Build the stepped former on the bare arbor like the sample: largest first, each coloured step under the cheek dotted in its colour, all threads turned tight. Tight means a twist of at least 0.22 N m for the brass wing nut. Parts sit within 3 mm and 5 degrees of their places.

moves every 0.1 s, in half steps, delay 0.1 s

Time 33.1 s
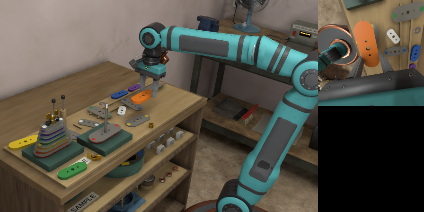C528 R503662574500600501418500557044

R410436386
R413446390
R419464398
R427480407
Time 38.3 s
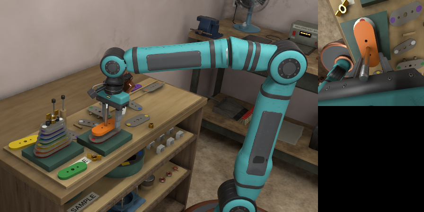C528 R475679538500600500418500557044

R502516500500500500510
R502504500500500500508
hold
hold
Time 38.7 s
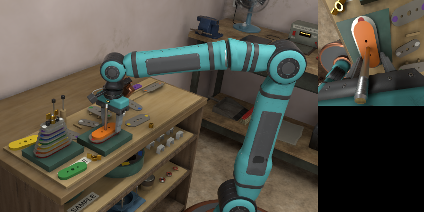C528 R475682538500600500418500557052

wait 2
R502478500
R504458504500500500512
R511442525
R523442555
R537462594
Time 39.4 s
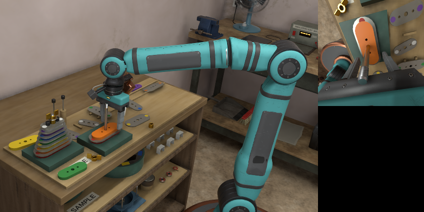C528 R475678539500600500418500557064

R546484624
R553502642
R555510647
R557512649
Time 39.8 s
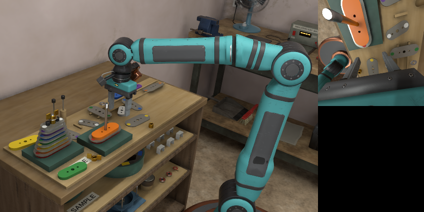C528 R481674556500600499418501557064

R557514651
R557514651502502500500
R557514651
R557514651
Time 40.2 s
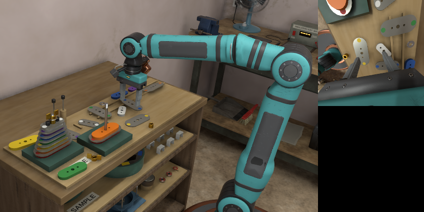C528 R490676580500600499418501557064

R558514653
R556514653
R556514653
R555514651
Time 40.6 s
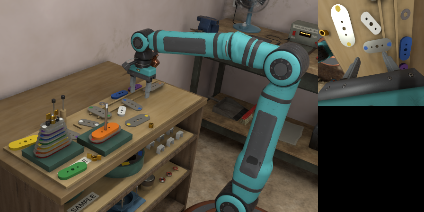C528 R498678605500600499418501557064

R557514651
R557514651
R555514649
R553514642
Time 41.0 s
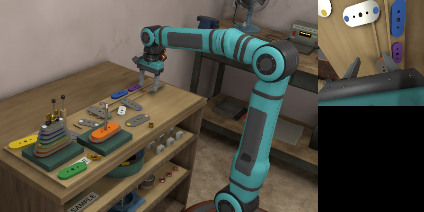C528 R507681629500600499418500557064

R548512628
R539510604
R530506577
R516502545
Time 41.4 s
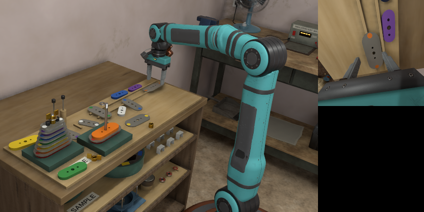C528 R515683651500600499418500557064

R509500522
hold
hold
R500498498
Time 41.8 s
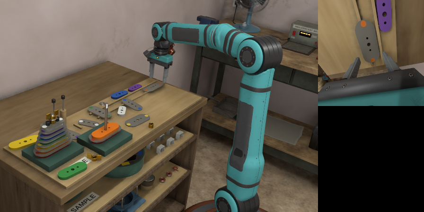C528 R517683657500600500418500557064

hold
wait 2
R498496496
hold
hold
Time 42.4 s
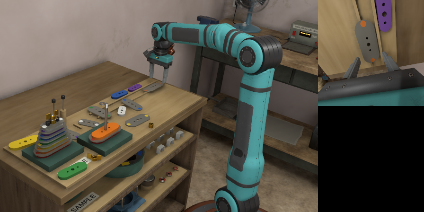C528 R517683657500600500418500557064

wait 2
R502506498498500494500
R502514498495500488500
R502524496491500482500
R502528496489500481500
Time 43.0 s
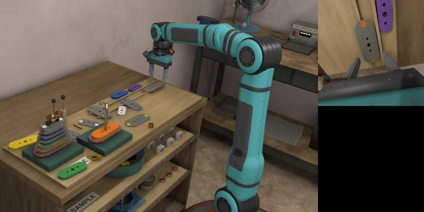C528 R517684656503600499418503558064

R502530496491498484500
R502528498
hold
R502510498
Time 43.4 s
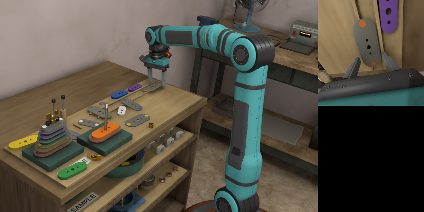C528 R517689656512599494419513557064

R502510498500500498483
hold
hold
hold
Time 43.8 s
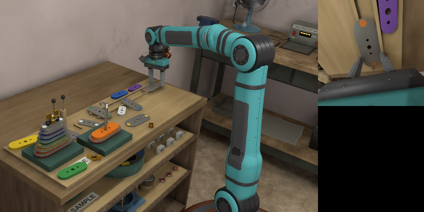C528 R517689656511599495418512557050

hold
hold
hold
R504504498498500498505
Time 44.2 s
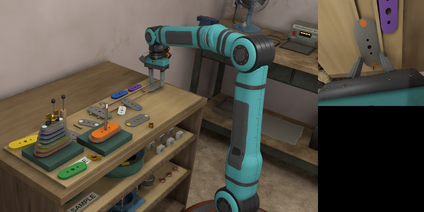C528 R517689656511599495418512557050

R502498498
R498488500502500506500
R496480502507500514500
R496476500511500521500
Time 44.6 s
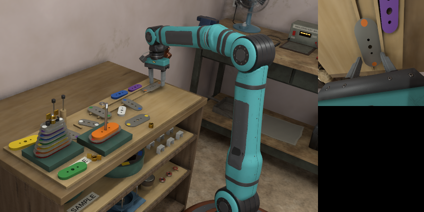C528 R517689656511599494418512556055

R498480500515500525474
R498492500
R498500500
R498506500
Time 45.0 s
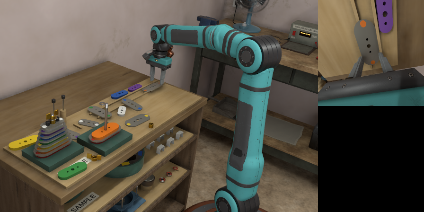C528 R516686657499600501418499557034

R500510498502500502500
R502510496
R504508496
R504508496
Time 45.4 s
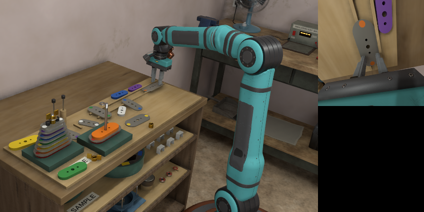C528 R516688657497600502418497557029

R504508496
hold
R502502498
R498502502
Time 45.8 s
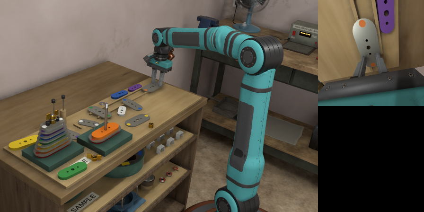C528 R516689656497600502418496557029

R494502504
R490502506
R490500504500500500500
R494498502498500498500
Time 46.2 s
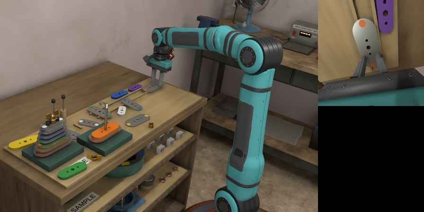C528 R516689657497600502418497557029

R498494500
R498486500498500496500
R500474498498500496536
R500466498
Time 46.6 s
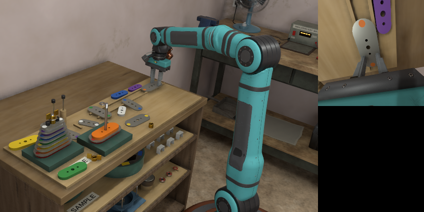C528 R515689658499600501418498557029

R502464498
R502474498
hold
hold
